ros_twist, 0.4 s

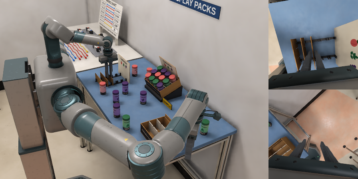R 523 -437 198, 0 0 -100, -63 -77 0, 66. L 430 566 56, 0 0 -100, 99 15 0, 16. Base. Camera 24 -1156 1025, 28 80 -53, 94 -33 0

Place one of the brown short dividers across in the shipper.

right_twist: {linear: {x: 0.000, y: 0.000, z: 0.000}, angular: {x: 0.00, y: 0.00, z: 0.00}}
right_gripper: {position: 0.066}
left_twist: {linear: {x: -0.001, y: 0.001, z: -0.001}, angular: {x: 0.00, y: 0.01, z: 0.00}}
left_gripper: {position: 0.000}
cmd_vel: {linear: {x: 0.000, y: 0.000}, angular: {z: 0.000}}
